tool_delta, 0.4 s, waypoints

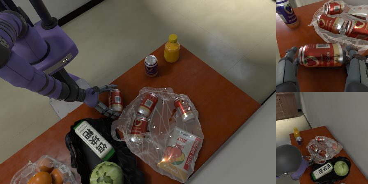R -194 856 425, 78 62 8, 10 0 -100, 126, tips 18 -74 147, 18 74 147, -18 74 147, -18 -74 147. Camera 1629, -8 87 48, 100 9 0

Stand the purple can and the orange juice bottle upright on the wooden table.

R500499500500500500491t500510500i500490500m500491500r500510500
